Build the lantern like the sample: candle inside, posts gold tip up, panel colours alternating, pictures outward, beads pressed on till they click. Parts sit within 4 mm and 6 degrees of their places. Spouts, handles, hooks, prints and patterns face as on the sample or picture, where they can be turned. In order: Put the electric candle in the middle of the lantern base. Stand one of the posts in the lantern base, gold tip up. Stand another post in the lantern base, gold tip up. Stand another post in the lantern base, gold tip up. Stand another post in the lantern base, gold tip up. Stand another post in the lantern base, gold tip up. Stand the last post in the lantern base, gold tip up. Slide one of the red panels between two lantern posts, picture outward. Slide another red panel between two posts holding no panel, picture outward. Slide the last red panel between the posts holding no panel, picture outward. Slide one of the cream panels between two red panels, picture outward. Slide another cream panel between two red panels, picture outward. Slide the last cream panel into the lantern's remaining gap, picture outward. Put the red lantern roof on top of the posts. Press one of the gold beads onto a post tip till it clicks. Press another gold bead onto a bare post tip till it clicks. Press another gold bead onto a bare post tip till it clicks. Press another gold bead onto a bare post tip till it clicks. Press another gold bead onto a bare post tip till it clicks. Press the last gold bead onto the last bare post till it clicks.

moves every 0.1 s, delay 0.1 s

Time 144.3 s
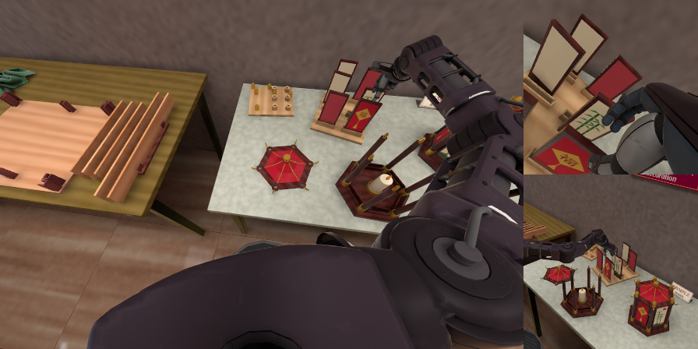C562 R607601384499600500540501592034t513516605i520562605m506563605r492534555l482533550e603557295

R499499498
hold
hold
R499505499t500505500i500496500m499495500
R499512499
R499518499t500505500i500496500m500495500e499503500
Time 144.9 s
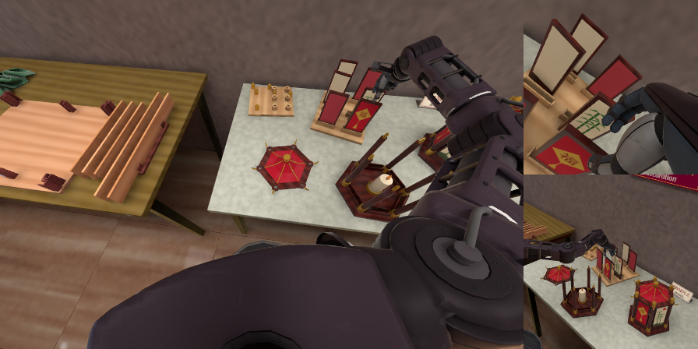C562 R607601384499600500540501592032t513517605i520561605m506562605r492534555l482533550e603557295

R499520499t500505500i500496500m500495500
R499518499t500504500i500496500m500495500
R499514499t500504500i500496500m500495500
R499508499t500504500i500496500m500495500
R499504499t500505500i500496500m500495500
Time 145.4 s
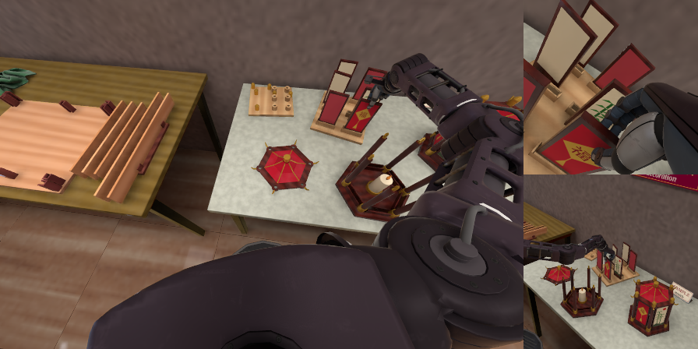C562 R607611384499600500540501592017t513524605i520555605m505553605r492534555l482533550e602559295

Rt500505500i500496500m500495500
Rt500505500i500496500m500495500
Rt499500500i500496500m500499500
Rt500500499i500496500m500500499
Ri500495500
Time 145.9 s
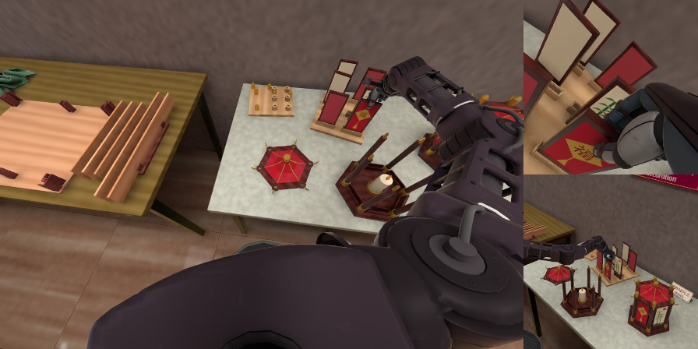C562 R607612384499600500540501592007t513528605i520549605m505548606r492534555l482533550e602560295

Rt500507498i500499499m500497499
Rt501513497i499498499m500494499r500500498l501500499
Rt501517495i499496498m500493498l501500498
Ri499494497m499493496r500500497
Rt501514495i499493497m499492496l501500498
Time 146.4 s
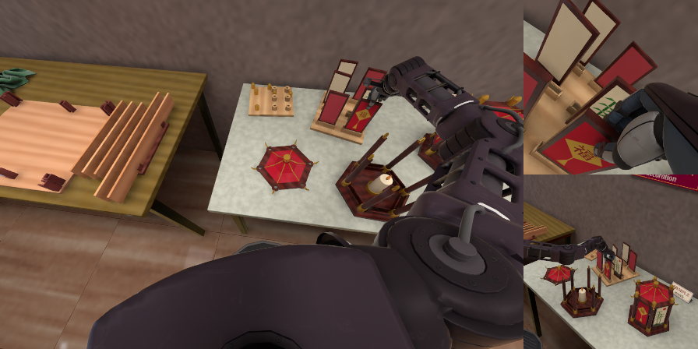C562 R607612384500600500540501592005t513530604i520548605m506548606r492534554l482533549e602560295

Rr500500498l501500498
Rr500500498l500500498
hold
R499497499i498494498r500500498l500500498
R499490499e500491500
R499481499r500500498l500501498e500482500
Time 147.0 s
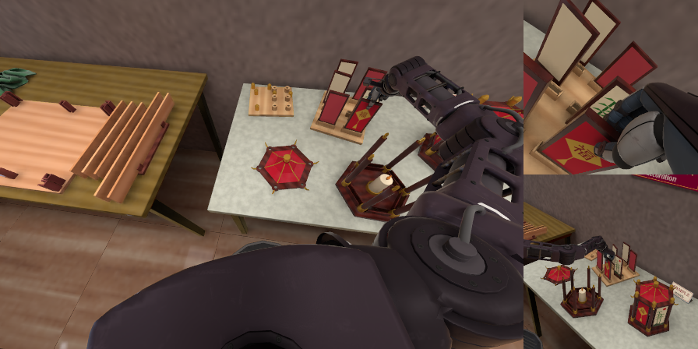C562 R607612384500600500540501592005t513530605i520548605m505547605r492534550l482533545e602560295

R499474499e500477499
R499472498e501476499
R499474498m499492496r500501499l500501499e501477499
R499477499e500478500
R499482500e499480500
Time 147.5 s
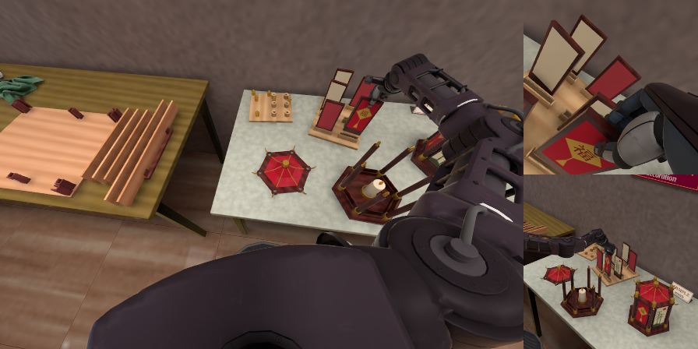C562 R607610384500600500540501592005t513530604i520548605m505547605r492534548l482534543e602560295

R499490500e498488501
Rr500501499e499494500
hold
hold
hold
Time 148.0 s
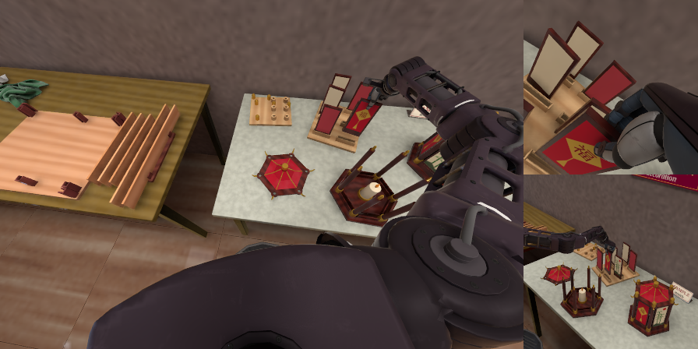C562 R607612384500600500540501592005t513530604i520548605m505547605r492535547l482535543e602559295

hold
R499492498500499499500t501512496i499494498r499501500
R499484498t500510497i499495499m500493497
R499472497500498500500t500509497m500494497
R498462496t500508497i500496498
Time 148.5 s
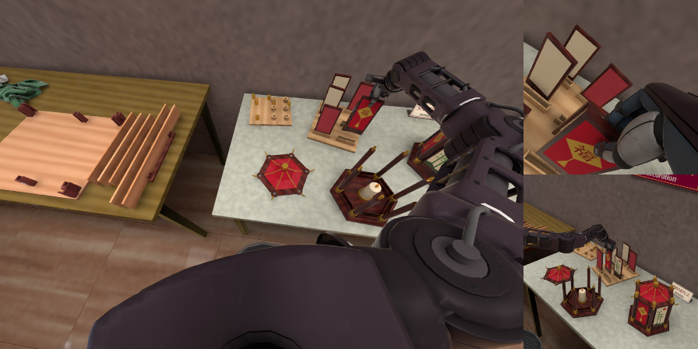C562 R607608384500600500539500592005t513530605i519548606m505547605r491536547l482535543e603558295

R499452494501498500500t500508498i500496498
R499446491500497500500i500497499m500495498l500500501
R499444484500497500500t500508498r500500501
R498446478500497500500
R499454468500497500500
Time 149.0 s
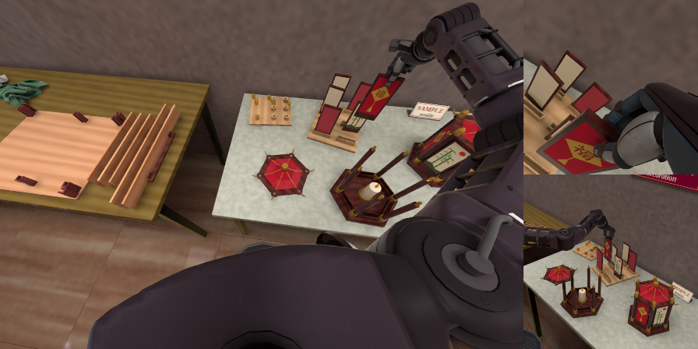C562 R607583379500600500535500594006t513529605i520548605m506547605r491536548l481535543e606551291

R499463459500497500500t500507498l501500501
R499476450499497500500
R499487444499497500500i499498499r500499501
R499496442499497501500
R499499441500497501500
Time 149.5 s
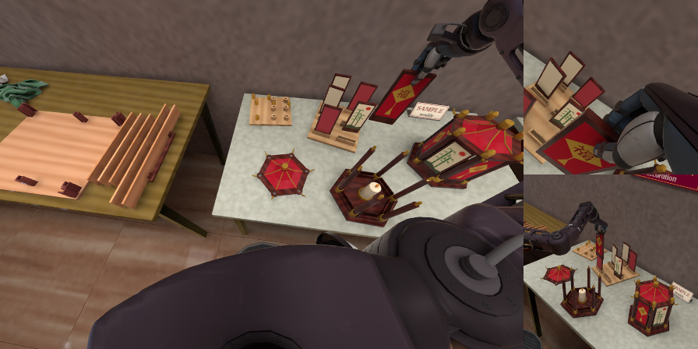C562 R607569356501600500530500595006t513529605i520548605m506547605r491535549l482535544e616545274

R499500441499497501500
R499500442499497501500
R498501442
R498501442499497500500
R499500442499497500500
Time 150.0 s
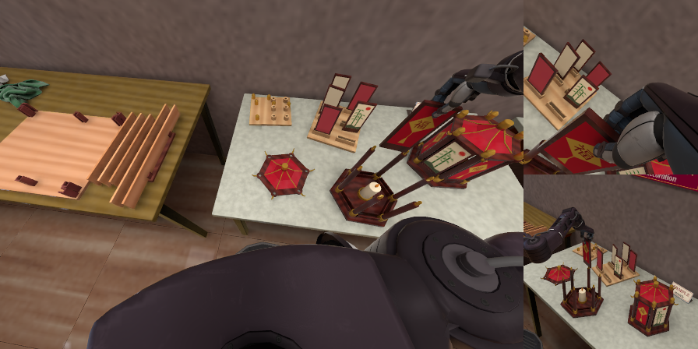C562 R607569327500600500526500597006t513529605i520548605m506547605r491535549l482535545e620538243

R499501443499497501500
R499502447500497501500e482503443
R499504453e481509449
R499505463499498501500e484515461
R499507473e487514472
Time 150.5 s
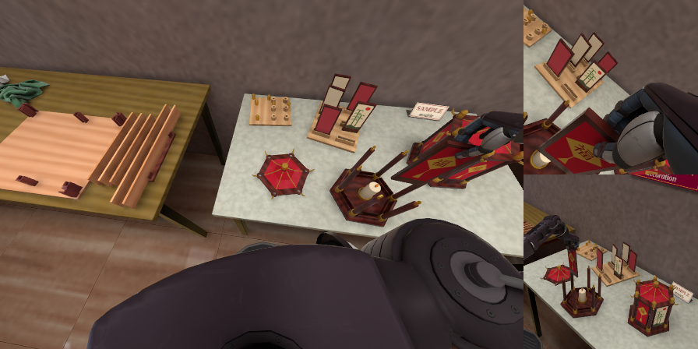C562 R607571300500600501521499598006t513529605i520548605m506547605r491535549l482535545e612538214

R499507483499499500500e490509480
R498507490
R498505495
R499504498
hold
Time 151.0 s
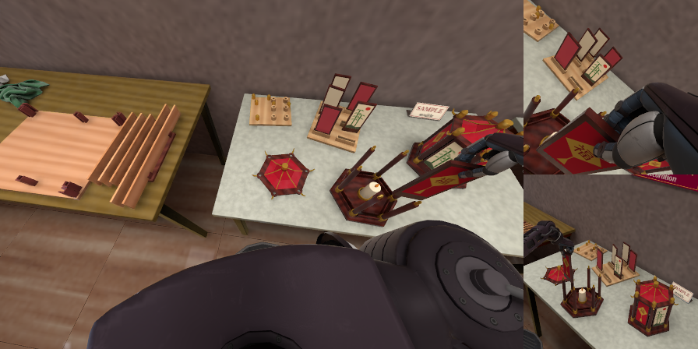C562 R606574293500600500520500598006t513529605i520548605m506547605r491535549l482535545e607542204

hold
hold
hold
R498499502
R498500503
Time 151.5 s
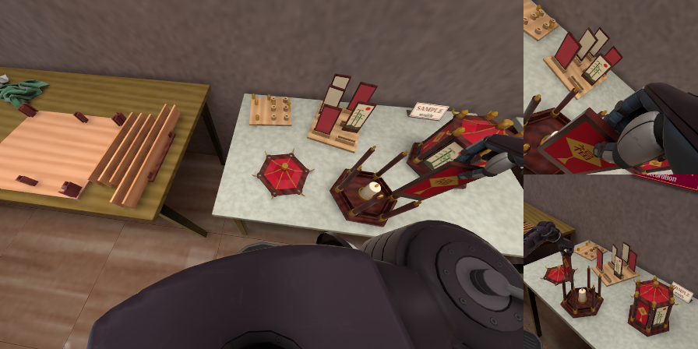C562 R607574292500600500520500598006t513529605i520548605m506547605r491535549l482535545e607542204

R498500503
hold
hold
hold
R498505501499498500500
R498513502498497500500
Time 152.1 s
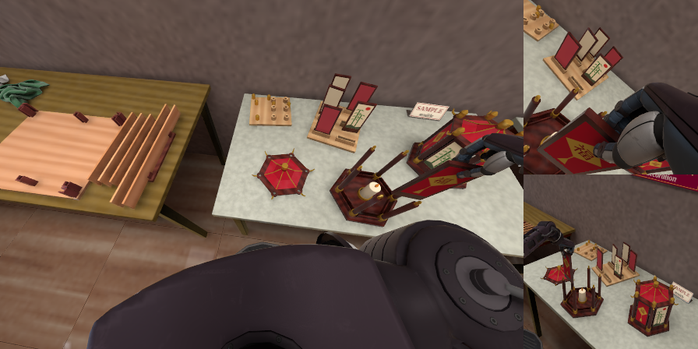C562 R606574293500600500520500598006t513529605i520548605m506547605r491535549l482535545e608542205

R499523503498497500500
R499531503498497500500
R499539501e501513501
R499544500
R499547500
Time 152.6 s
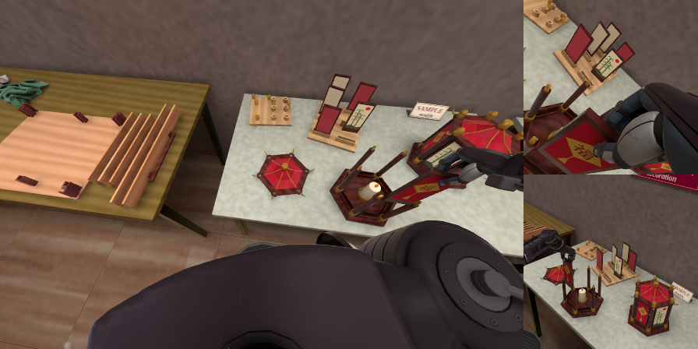C562 R606587294500600497515503599006t513529605i520548605m506547605r491535549l482535545e608544205

R498546501e501517503
R498543501e501519504
R499539501e501517505
R499531501e502509505
R499524501e504499506
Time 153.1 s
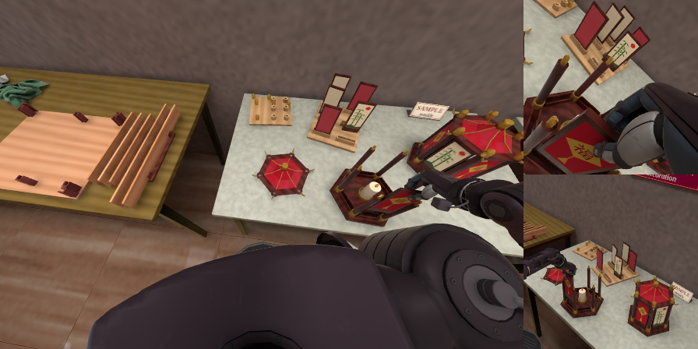C562 R606610294500600497515503599006t513529605i520548605m506547605r491535549l482535545e608553206

R498517500
R498512500
R499507501
R499503501
R499501501
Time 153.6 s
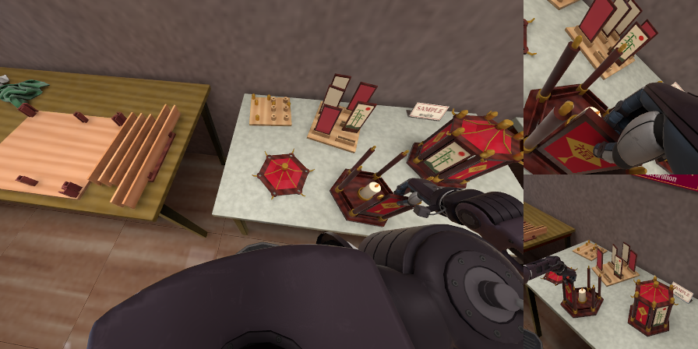C562 R606619294500600497515503599006t513529605i520548605m506547605r491535549l482535545e609554208

hold
hold
hold
hold
R498502501
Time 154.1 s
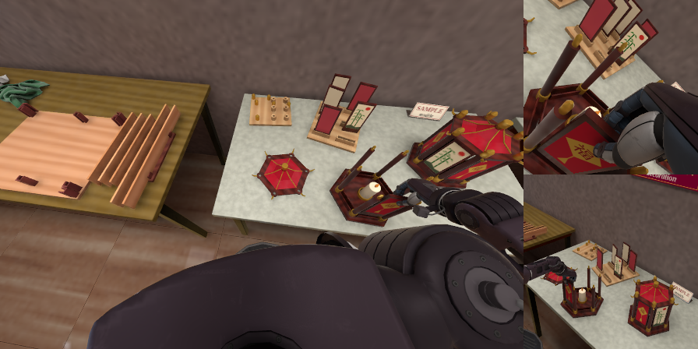C562 R607619294500600497515503599006t513529605i520548605m506547605r491535549l482535545e609555208

R498503501499500500500
R499504501
R499505501
R499505501e502498502
R499505500e502497503
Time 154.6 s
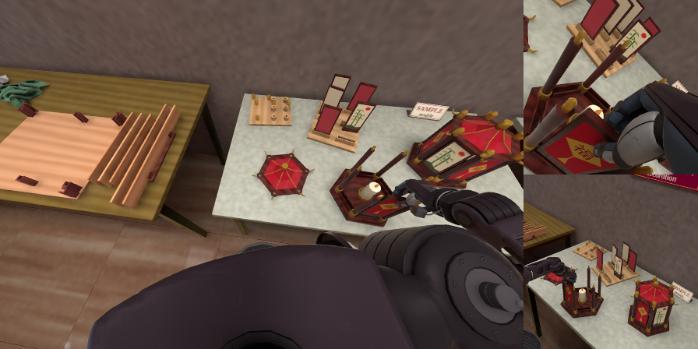C562 R606621294500600496515504599006t513529605i520548605m506547605r491535549l482535545e610555209

R499505500e503494504
R499505501e503496504
R498504501
R498504501
R499505501
